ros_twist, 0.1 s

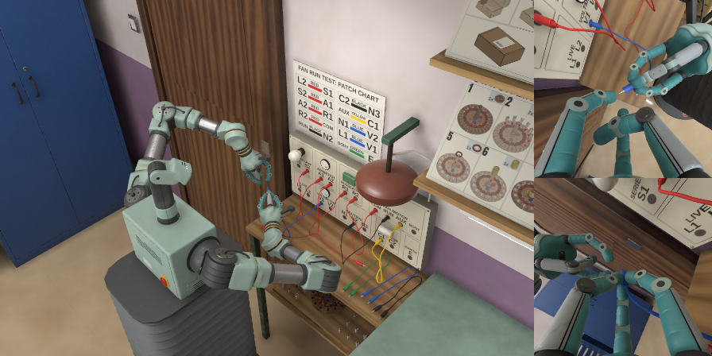R 504 87 190, 61 77 17, 11 13 -99, 6, tips 0 -8 146, 10 6 146, -11 6 146. L 514 126 230, 23 -31 -92, -65 -76 9, 29, tips 0 -28 102, 17 -10 147, -17 -9 146. Base. Camera -491 -1137 1551, 49 60 -63, 74 -67 -7

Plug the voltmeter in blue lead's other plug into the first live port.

right_twist: {linear: {x: 0.008, y: 0.017, z: -0.076}, angular: {x: -0.35, y: 0.45, z: -0.90}}
right_gripper: {position: 0.005}
right_thumb: {thumb_x: 0.000, thumb_y: 0.000, thumb_z: 0.000}
right_index: {index_x: 0.000, index_y: 0.000, index_z: 0.000}
right_middle: {middle_x: 0.000, middle_y: 0.000, middle_z: 0.000}
left_twist: {linear: {x: -0.027, y: 0.111, z: 0.003}, angular: {x: 0.08, y: 0.07, z: 0.51}}
left_gripper: {position: 0.029}
left_thumb: {thumb_x: 0.000, thumb_y: 0.000, thumb_z: 0.000}
left_index: {index_x: 0.000, index_y: 0.000, index_z: 0.000}
left_middle: {middle_x: 0.000, middle_y: 0.000, middle_z: 0.000}
cmd_vel: {linear: {x: 0.000, y: 0.000}, angular: {z: 0.00}}
